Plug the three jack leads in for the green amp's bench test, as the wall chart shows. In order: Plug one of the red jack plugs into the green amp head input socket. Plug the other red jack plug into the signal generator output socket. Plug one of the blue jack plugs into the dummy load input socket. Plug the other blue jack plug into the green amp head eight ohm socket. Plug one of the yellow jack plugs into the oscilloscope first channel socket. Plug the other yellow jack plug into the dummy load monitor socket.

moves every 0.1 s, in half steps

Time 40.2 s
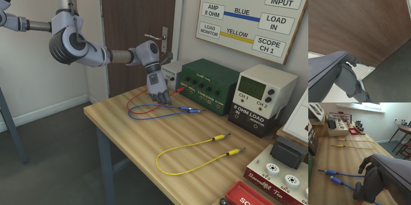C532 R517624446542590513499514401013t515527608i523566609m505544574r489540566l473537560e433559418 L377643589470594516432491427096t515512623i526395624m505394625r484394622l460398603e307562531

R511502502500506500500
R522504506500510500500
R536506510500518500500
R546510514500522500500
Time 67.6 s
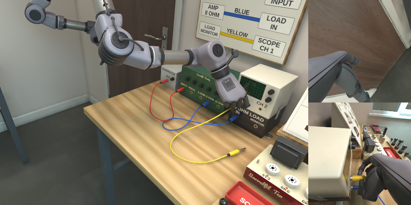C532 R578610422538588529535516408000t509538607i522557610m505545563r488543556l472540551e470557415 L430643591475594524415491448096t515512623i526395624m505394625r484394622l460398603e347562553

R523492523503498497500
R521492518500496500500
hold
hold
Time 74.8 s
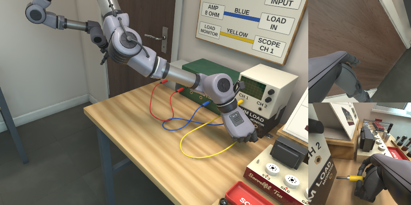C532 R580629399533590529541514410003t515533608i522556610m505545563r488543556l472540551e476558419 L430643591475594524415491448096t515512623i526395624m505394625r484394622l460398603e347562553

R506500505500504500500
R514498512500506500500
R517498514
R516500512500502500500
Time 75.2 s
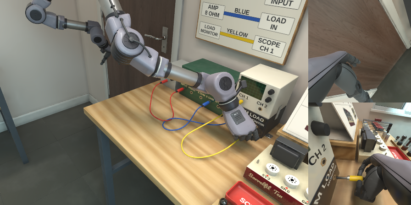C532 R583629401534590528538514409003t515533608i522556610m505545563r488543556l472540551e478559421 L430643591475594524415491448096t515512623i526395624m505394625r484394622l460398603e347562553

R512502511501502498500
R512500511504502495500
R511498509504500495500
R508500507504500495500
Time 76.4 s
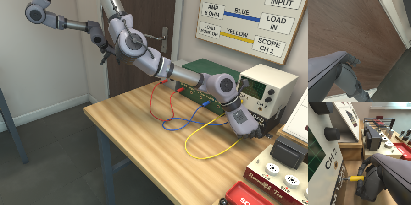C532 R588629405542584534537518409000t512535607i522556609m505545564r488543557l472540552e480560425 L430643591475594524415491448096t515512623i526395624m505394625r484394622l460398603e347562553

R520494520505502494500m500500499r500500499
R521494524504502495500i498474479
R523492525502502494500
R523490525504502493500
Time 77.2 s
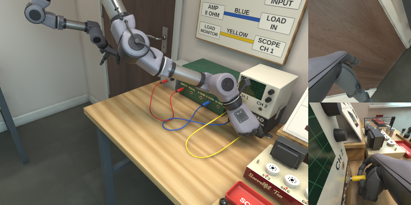C532 R591629408545583535536519409000t509538606i522557610m505545563r488543556l472540551e483561428 L429643590475594524415491448096t515512623i526395624m505394625r484394622l460398603e347562553

hold
hold
R512494513
R506496505
R500498500t511525484i498472477
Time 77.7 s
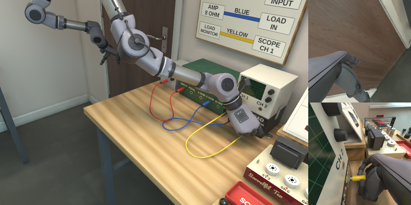C532 R591629408545582535536519409000t509538606i522557610m505545563r488543556l472540551e482561428 L430643591475594524415491448096t515512623i526395624m505394625r484394622l460398603e347562553

R497500497
hold
R498500499
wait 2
R500500500t510523486i498475480m500500501r500500501
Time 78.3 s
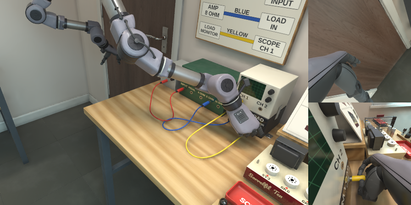C532 R590629408545582536537519409000t510538607i522557610m505545563r488543556l472540551e482561427 L430643591475594524415491448096t515512623i526395624m505394625r484394622l460398603e347562553

R502500501t507511494i499487490m500499505r500498504l500498503
Rt505495502i501503498m500501507r500498507l500499504
Rt504490503i501509500m500499509r500499507l501497506
Rt505489503i501510500m500499507r500499507l500498506
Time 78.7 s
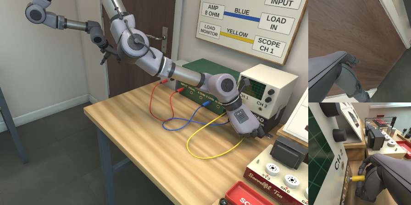C532 R591628408545582536537519409007t514531609i522562609m505544572r489541563l473538556e482561427 L430643591475594524415491448096t515512623i526395624m505394625r484394622l460398603e347562553

Rt503492501m500499504r500499506l500499504
Rt501498499i500502500m500500502r500499505
R494494498
R489482491m500501502
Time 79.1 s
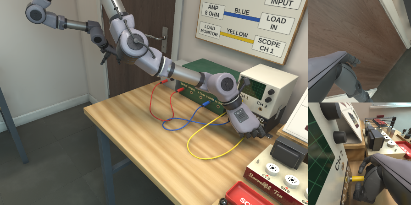C532 R590627407545582536537519409013t516527609i523566609m505543574r489539568l473537559e481560426 L430643591475594524415491448096t515512623i526395624m505394625r484394622l460398603e347562553

R479464479m500501501
R468444472r500500499
R456436462500500500500t500496500i500504500m500500499r500500498
R446436453t500492501i501507500
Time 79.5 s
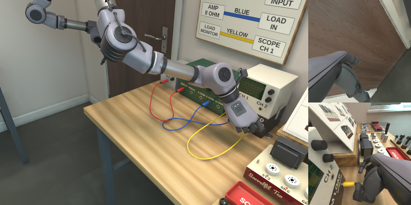C532 R582616401545582535537519409017t515525608i523568609m505544575r489540567l473537559e473553411 L430643591475594524415491448096t515512623i526395624m505394625r484394622l460398603e347562553

R444442451t500490500i501510500
R449448455t500490504i501510504r500500499
R461460466t500490508i501511509
R475474480t500492508i501508508
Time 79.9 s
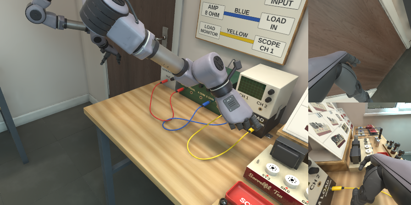C532 R573606392545582535537519409037t515511615i524583616m505544574r489540566l473537559e468528393 L430643591475594523415491448096t515512623i526395624m505394625r484394622l460398603e347562553

R488488492i500504505
R494496498t500498502
hold
hold
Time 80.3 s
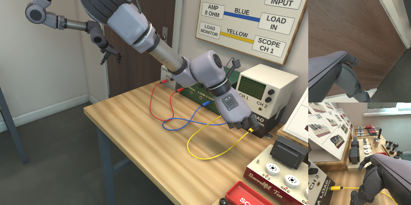C532 R572605392545582536537519409041t515508618i524585619m505544574r489540566l473537559e470520390 L430643591475594524415491448096t515512623i526395624m505394625r484394622l460398603e347562553

hold
hold
hold
hold
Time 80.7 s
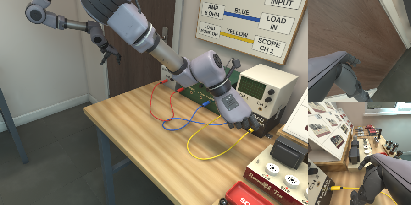C532 R572605392545582536537519409041t515508618i524585619m505544574r489540566l473537559e470520390 L430643591475594524415491448096t515512623i526395624m505394625r484394622l460398603e347562553

hold
hold
hold
hold
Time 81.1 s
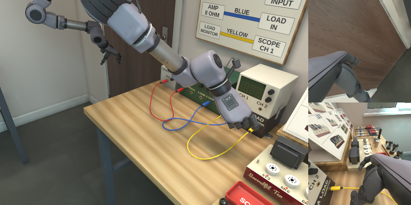C532 R572605392545582536537519409041t515508618i524585619m505544574r489540566l473537559e470520390 L430643591475594524415491448096t515512623i526395624m505394625r484394622l460398603e347562553

done
